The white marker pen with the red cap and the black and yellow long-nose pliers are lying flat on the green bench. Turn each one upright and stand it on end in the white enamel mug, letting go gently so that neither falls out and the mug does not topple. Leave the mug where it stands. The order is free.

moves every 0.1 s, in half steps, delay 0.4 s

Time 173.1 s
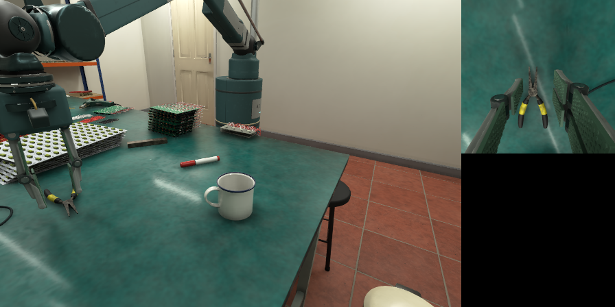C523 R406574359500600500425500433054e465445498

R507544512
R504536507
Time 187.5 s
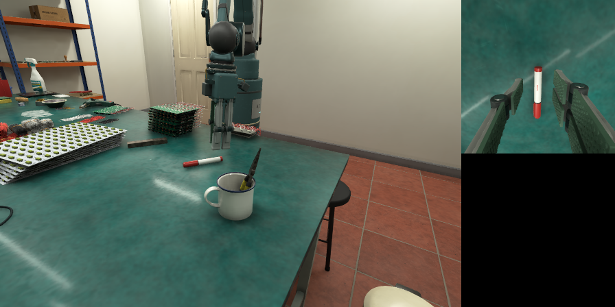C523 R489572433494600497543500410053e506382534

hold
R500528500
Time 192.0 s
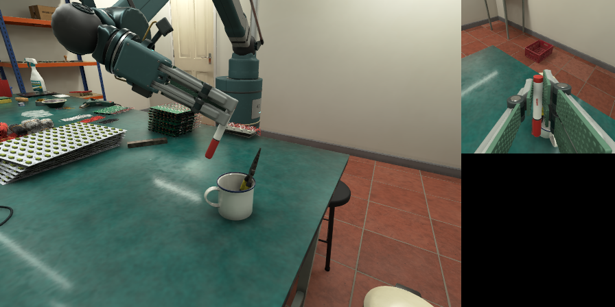C523 R494533373591541504507494400016e473432501

R498514492505506476500
hold
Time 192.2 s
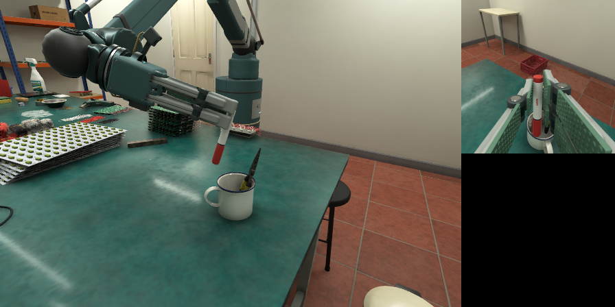C523 R495534368596528501502496400016e470441498

hold
hold
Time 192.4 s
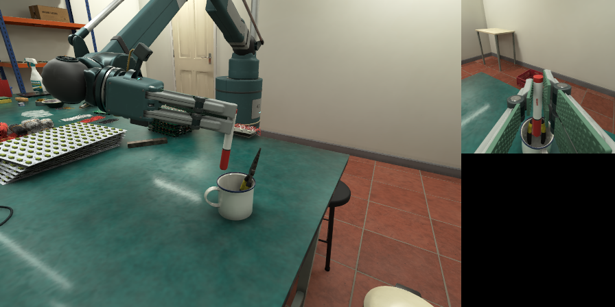C523 R495536366599514498498499400016e468449495

R502530499
R502560499
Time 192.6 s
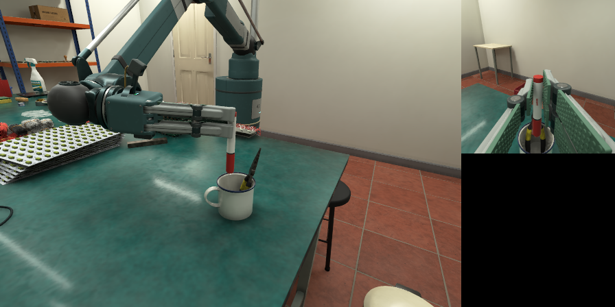C523 R495538365600506496496500400016e468452494

R500572500
R498568501498500501500
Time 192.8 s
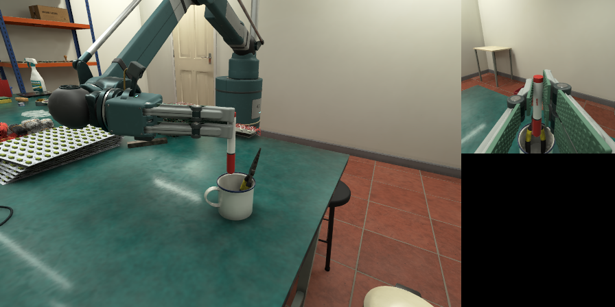C523 R495538365600507496496500400016e468452494

R500558500
R500544500
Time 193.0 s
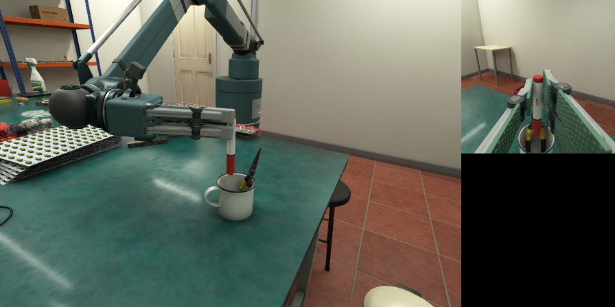C523 R495542365600507496496500400016e467456493

R500532500
R500526500
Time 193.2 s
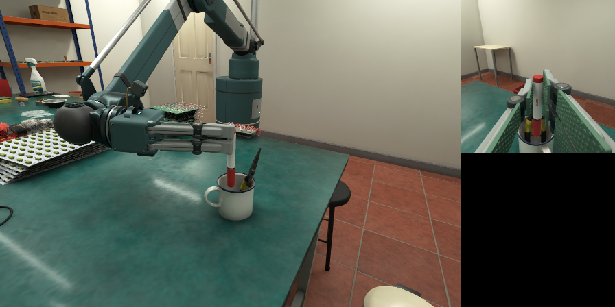C523 R495550365600506496496500400016e467462492

R500520500
R500514500
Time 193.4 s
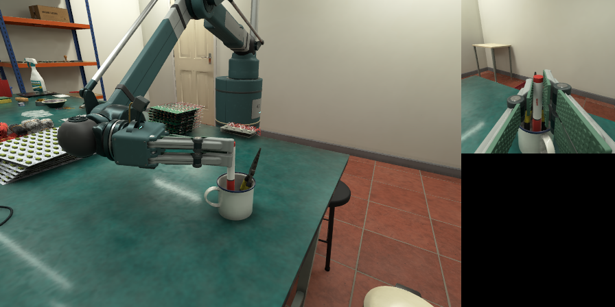C523 R495556365600506496496500400016e466466491

hold
R500502500
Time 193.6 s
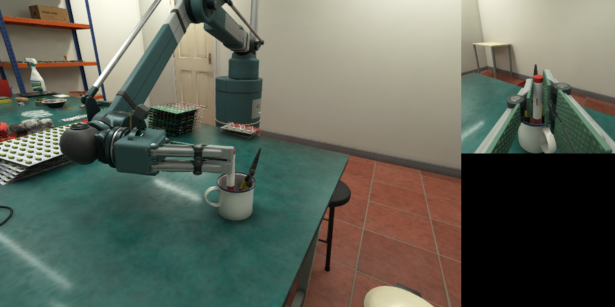C523 R495559365600507496496500400016e466468490

hold
hold
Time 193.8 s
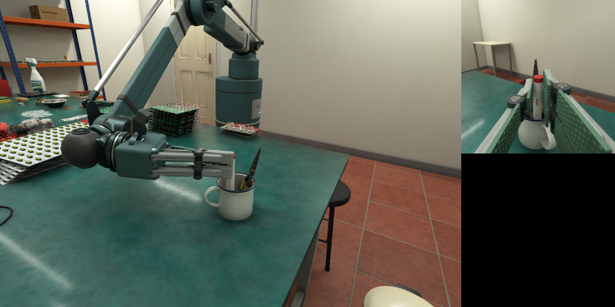C523 R495561365600507496496500400016e466470490

R500500500500500500524
hold
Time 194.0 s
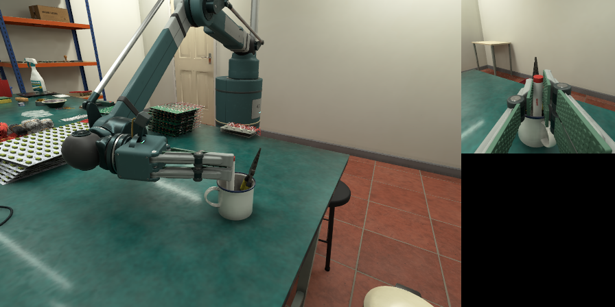C523 R495562365600507496496499400016e466470490

hold
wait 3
R498498501
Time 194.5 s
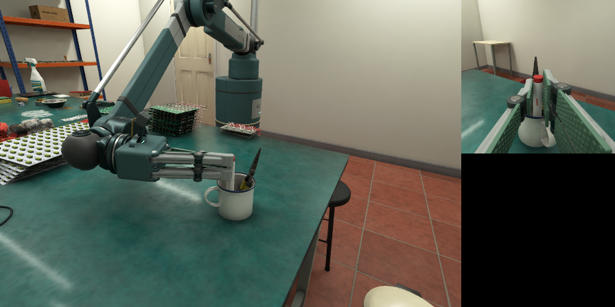C523 R495562365600507496496499400016e466470490

R480486502
R459474501
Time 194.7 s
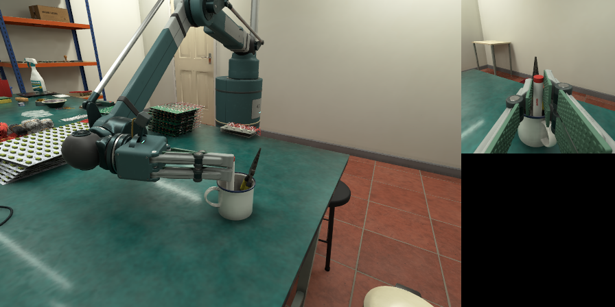C523 R495562365600507496496499400036e466470490

R441458502500502500500
R435446503
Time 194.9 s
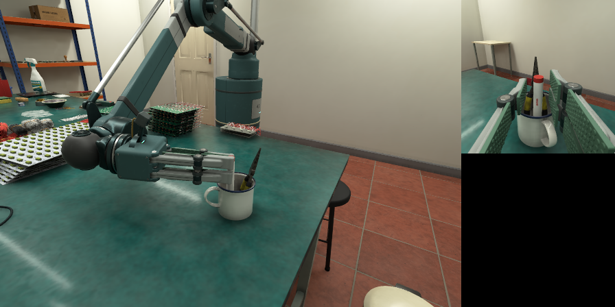C523 R495562365600507496496499400040e466469490

R433434504
R436432501
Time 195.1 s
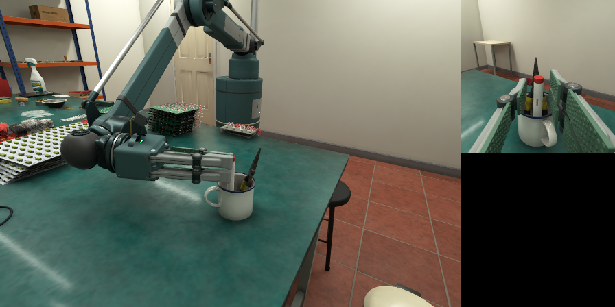C523 R492560365600507496496499400040e464469491

R446434503
R460446503
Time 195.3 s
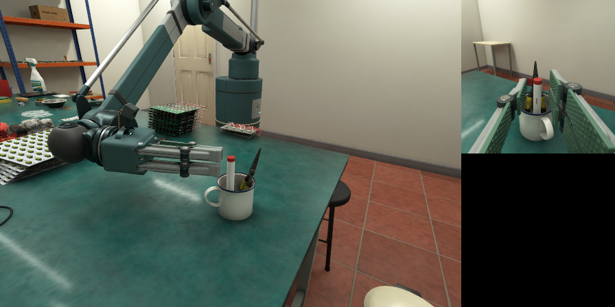C523 R485554366600507495495500400040e461466493

R478468501
R495490499
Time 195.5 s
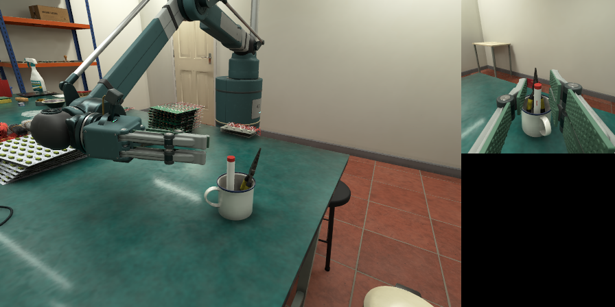C523 R478547366600508495495500400040e458463495

hold
hold
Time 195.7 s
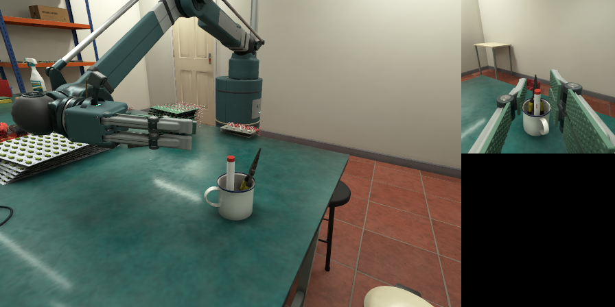C523 R472540366600508495495500400040e456460497

R501500502
hold
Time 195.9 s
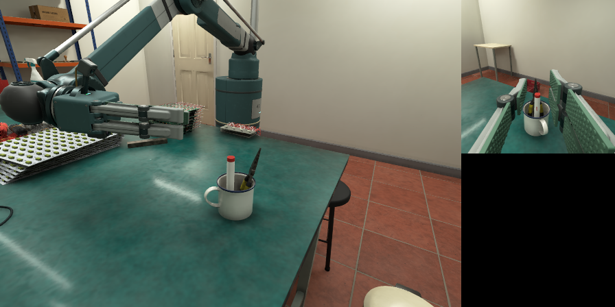C523 R470537366600508495495499400040e456459497

R500500500
hold
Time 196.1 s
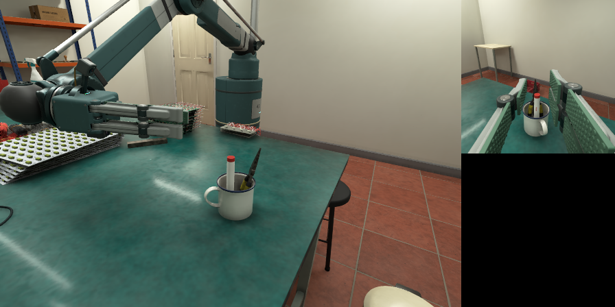C523 R470537366600507495495500400040e456460497

hold
hold
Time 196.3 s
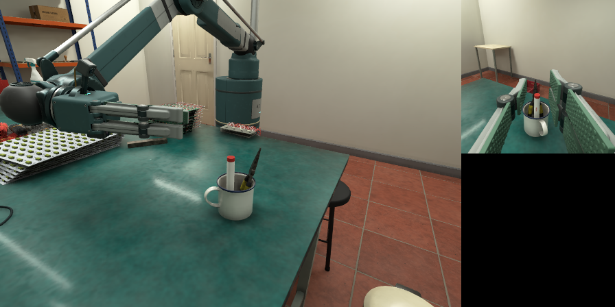C523 R470537366600507495495500400040e456460497

hold
hold
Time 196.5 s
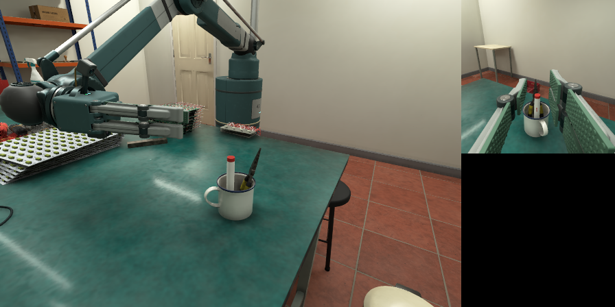C523 R470538366600507495495500400040e456460497

hold
hold
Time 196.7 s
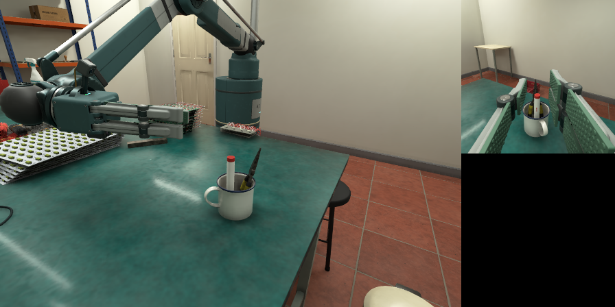C523 R470538366600507495495500400040e456460497

hold
hold
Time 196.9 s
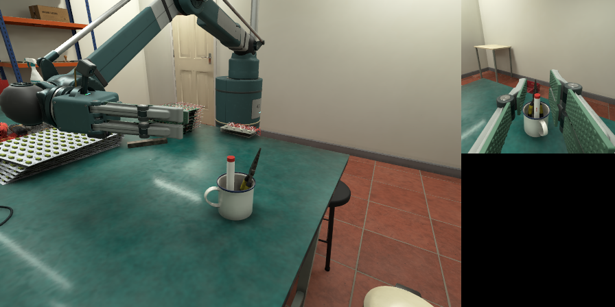C523 R470538366600507495495500400040e456460497

hold
hold
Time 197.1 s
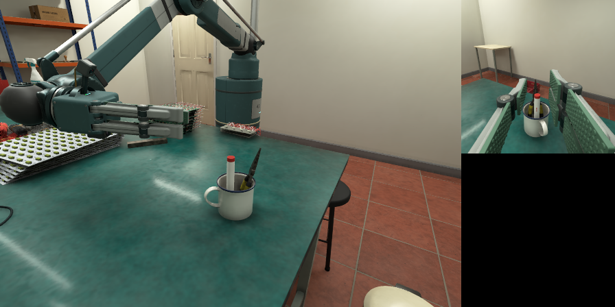C523 R470538366600507495495500400040e456460497

hold
hold
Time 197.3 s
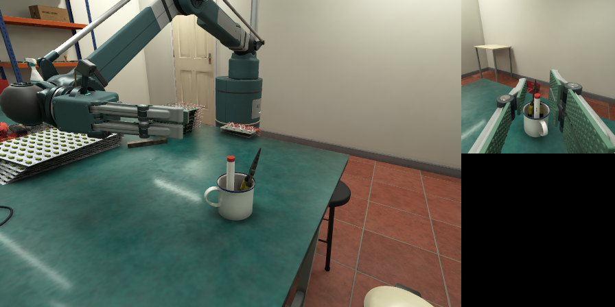C523 R470538366600507495495500400040e456460497

done
